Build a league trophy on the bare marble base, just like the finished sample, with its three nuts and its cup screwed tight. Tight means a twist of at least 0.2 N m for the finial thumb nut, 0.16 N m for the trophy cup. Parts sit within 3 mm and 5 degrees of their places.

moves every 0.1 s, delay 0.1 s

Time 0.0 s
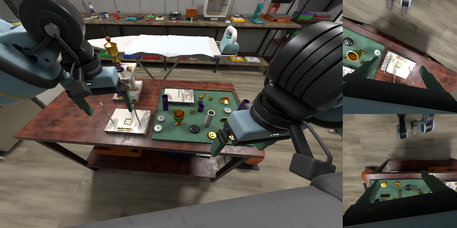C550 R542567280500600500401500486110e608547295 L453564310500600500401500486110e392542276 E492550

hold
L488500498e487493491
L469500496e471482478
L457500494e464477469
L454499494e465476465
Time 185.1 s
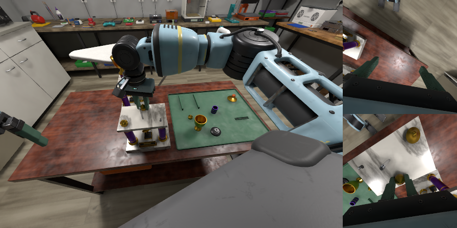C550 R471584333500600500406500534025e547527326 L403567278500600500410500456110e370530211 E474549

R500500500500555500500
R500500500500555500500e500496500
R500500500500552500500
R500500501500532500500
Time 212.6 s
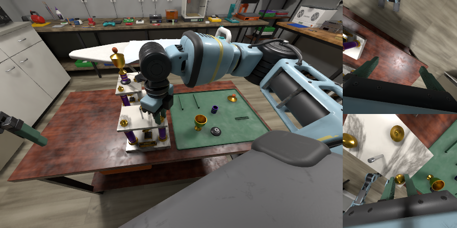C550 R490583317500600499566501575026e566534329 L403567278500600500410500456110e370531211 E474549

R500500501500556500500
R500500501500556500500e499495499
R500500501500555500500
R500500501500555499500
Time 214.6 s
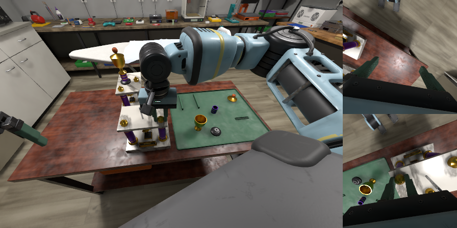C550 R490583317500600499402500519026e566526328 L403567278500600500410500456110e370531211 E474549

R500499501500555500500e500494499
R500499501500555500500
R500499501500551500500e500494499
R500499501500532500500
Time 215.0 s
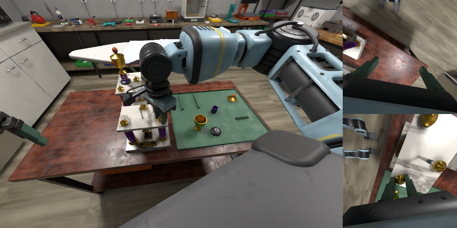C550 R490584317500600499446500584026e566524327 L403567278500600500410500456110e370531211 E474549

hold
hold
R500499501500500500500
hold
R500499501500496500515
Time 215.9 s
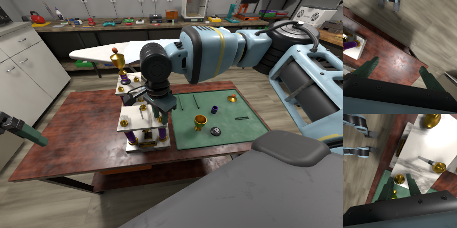C550 R490583317500600499415500552035e566525327 L403567278500600500410500456110e370531211 E474549

R500500500500445500500
R500500500500445500500e499504501
R500500500500445500500
R500500500500445500500
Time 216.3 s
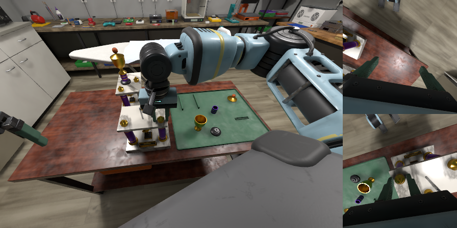C550 R490583317500600499404499472035e566527328 L403567278500600500410500456110e370531211 E474549

R500500500500445500500e499501501
R500500500500445500500
R500500500500445500500
R500500500500445500500
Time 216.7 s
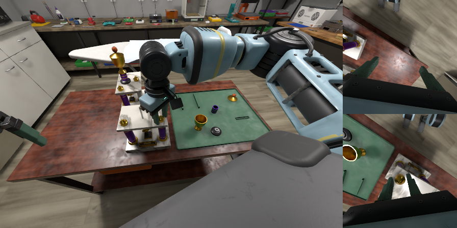C550 R490582317500600499456499410035e566528328 L403566278500600500410500456110e370530211 E474549

R500500500500445500500e499501500
R500500500500445500500
R500500500501445501500
R500501500500445501500
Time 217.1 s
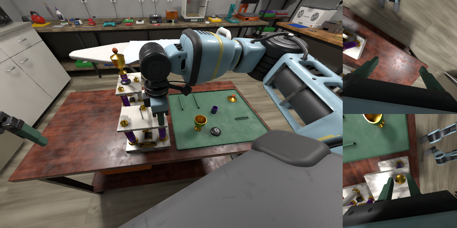C550 R490584317500600499538499407035e566531328 L403567278500600500410500456110e370531211 E474549

R500500500500445500500e499500500
R500500500500445500500
R500500500500445500500
R500500500500445500500
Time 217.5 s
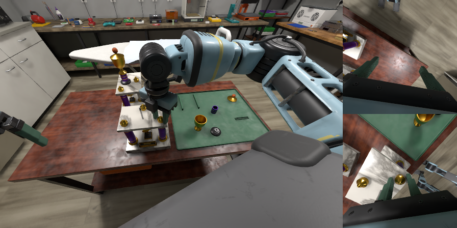C550 R490583317500600499594499466035e566532328 L403567278500600500410500456110e370531211 E474549

R500500500500445500500e499500500
R500500500500445501500
R500500500500445501500
R501501500500445500500
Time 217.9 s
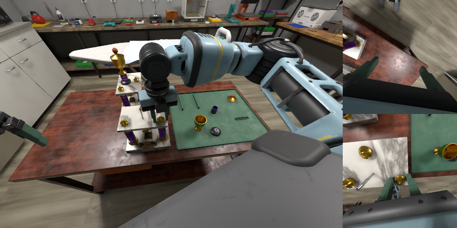C550 R490584317500600499588501547035e566534329 L403567278500600500410500456110e370531211 E474549

R500500500501445500500e499500500
R499500499500445501500
R500499499500445501500
R501500500500453500484
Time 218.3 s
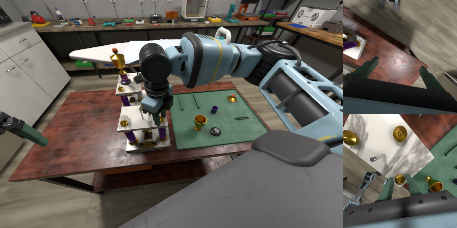C550 R490584317500600499525501597035e566535329 L403567278500600500410500456110e370531211 E474549

R500500501500491500500e500497500
R499500501500533500500
R500500501500552500500
R500500501500556500500
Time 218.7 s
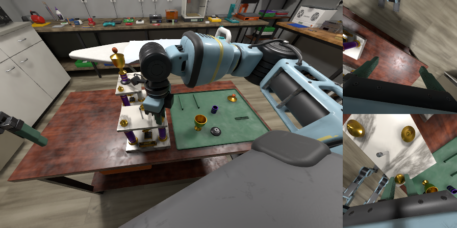C550 R490583317500600499548501588026e566534329 L403567278500600500410500456110e370531211 E474549

R500500501500556500492e501497500
R500500501500556500500
R500500501500557500500e499495499
R500500501500556499500
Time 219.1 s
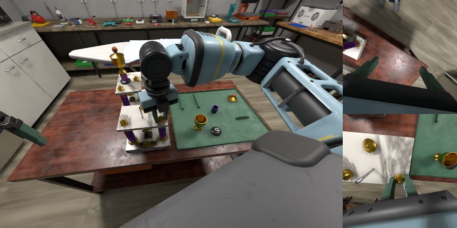C550 R490584317500600499597500522026e566533329 L403567278500600500410500456110e370531211 E474549

R500500501500555499500
R500500501500556499500e499495500
R500500501500556499500
R501500501500555499500
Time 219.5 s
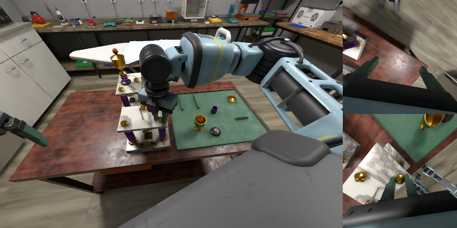C550 R490584317500600499582500442026e566532329 L403568278500600500410500456110e370531211 E474549

R501500501500555499500e501496500
R501500501500555499500
R501500501500555499500
R501500501500555500500e500494499
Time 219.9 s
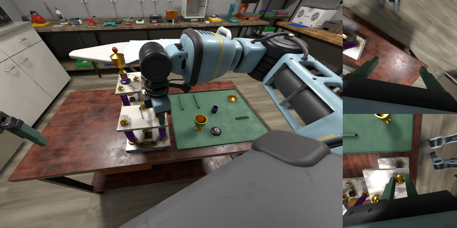C550 R490583317500600499512499401026e566530328 L403567278500600500410500456110e370531211 E474549

R501500501500555500500
R501500501500556500500
R501500501499556500500e501497500
R501500500499555500500
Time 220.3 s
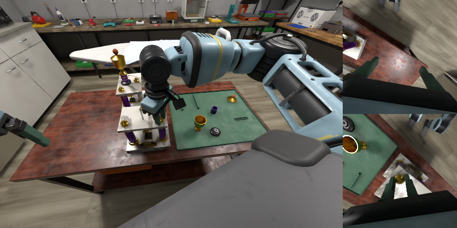C549 R490584317500600499434499425026e566529328 L403567278500600500410500456110e370531211 E474549

R501500500500555499500e500493500
R501500500500555499500
R501500500500555500500
R501500500500555500500e500495499
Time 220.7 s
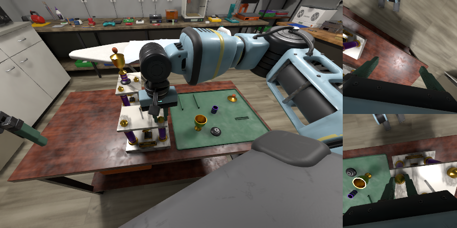C550 R490583317500600500400500498026e566527328 L403567278500600500410500456110e370531211 E474549

R500500500500555500500
R500500500500555500500
R500500500500555500500e500494499
R500500500499552500500
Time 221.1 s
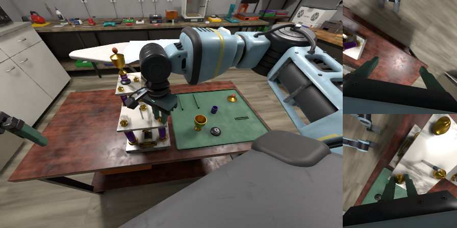C550 R490584317500600500431500572026e566525327 L403567278500600500410500456110e370531211 E474549

R500500500499533500500
hold
hold
R500500501500500500500
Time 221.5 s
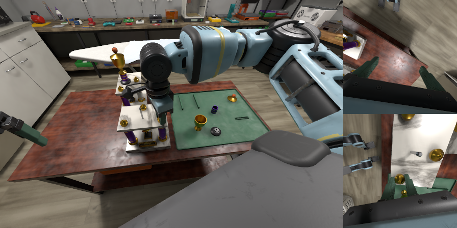C550 R490583317500600499455501589026e566524327 L403567278500600500410500456110e370531211 E474549

hold
R500500501500496500515
R500500500500477500509
R500500500500456500500e498501500
R500500500500446500500
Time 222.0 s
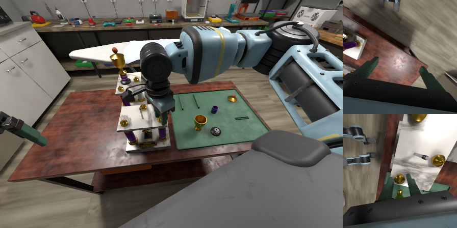C550 R490584317500600499427501569035e566525327 L403567278500600500410500456110e370531211 E474549

R499500500500445500500
R500501500500445500500
R500500500500445500500e500504501
R500500500500445500500
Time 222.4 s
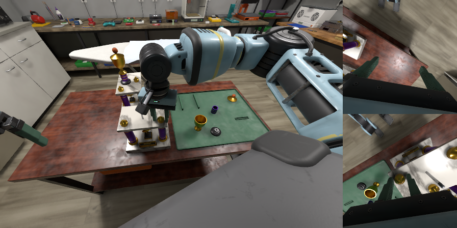C550 R490584317500600499400500492035e566527328 L403567278500600500410500456110e370531211 E474549

R500500500500445500500e500501501
R500500500500445500500
R500499500500445500500
R500500500500445500500
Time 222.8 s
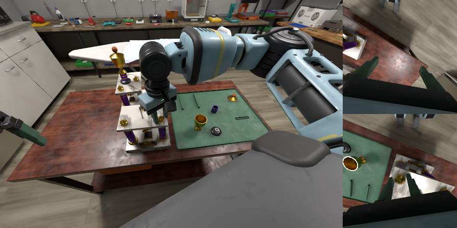C550 R490583317500600499439499421035e566528328 L403566278500600500410500456110e370530211 E474549

R500501500500445500500e499501500
R500500500500445500500
R500499500500445501500
R500501499500445500500
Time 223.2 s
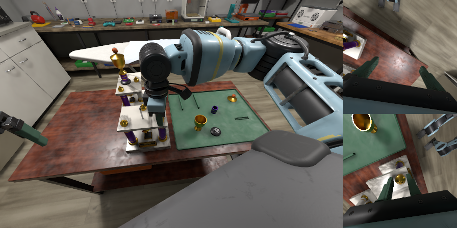C550 R490584317500600499518499402035e566531328 L403567278500600500410500456110e370531211 E474549

R500501500500445500500e499501500
R500500500500445500500
R500499500500445501500
R500500500500445500500
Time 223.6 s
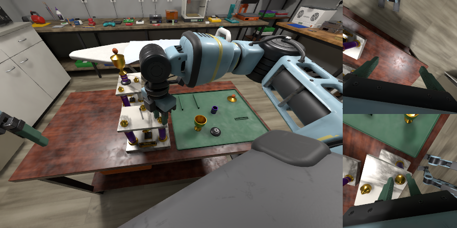C550 R490584317500600499585499447035e566533328 L403568278500600500410500456110e370531211 E474549

R500500500500445500500e499501500
R500500500500445500500
R500500500500445501500
R500501500500445501500
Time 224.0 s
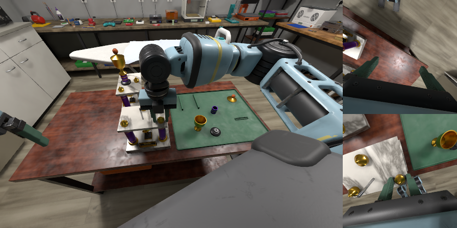C550 R490584317500600499596500527035e566534329 L403568278500600500410500456110e370531211 E474549

R500500500500445500500e499500500
R500500500500445500500
R500500500500445501500
R500501500500445501500
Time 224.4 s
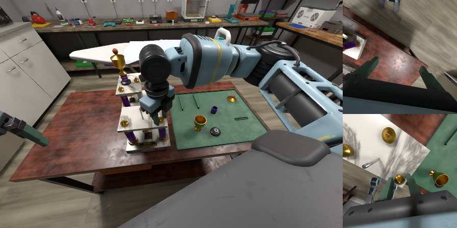C550 R490585317500600499544501590035e566536329 L403568278500600500410500456110e370531211 E474549

R500500500500452500484e501500501
R500500500500490500500
R500499500500532500500
R500498501501550500500
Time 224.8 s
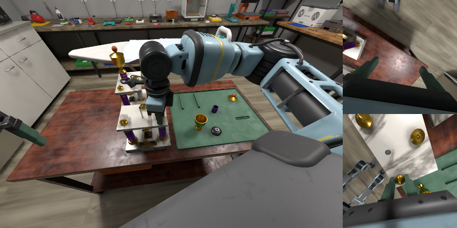C550 R491583316500600499529501596026e566534328 L403566278500600500410500456110e370530211 E474549

R500498501501554500500e499494499
R500498501500554500492
R500498501500554500500
R500498501500554500500e500497500
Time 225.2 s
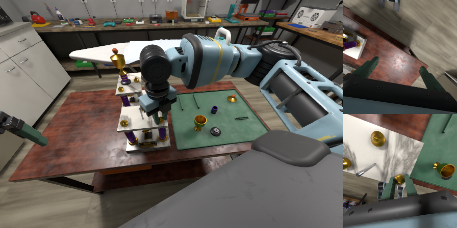C549 R490584317500600499589501545025e566535329 L403568278500600500410500456110e370531211 E474549

R500498501500553500500
R500498501500553499500e501495500
R500498501500553499500
R500498501500553499500
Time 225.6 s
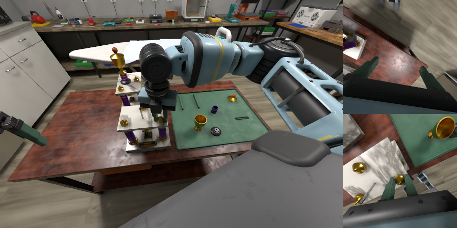C550 R490584317500600499594500467025e566532328 L403567278500600500410500456110e370531211 E474549

R500499501500554500500e499494499
R500499501500554500500
R500499501500553500500
R501499501500554499500e501495500
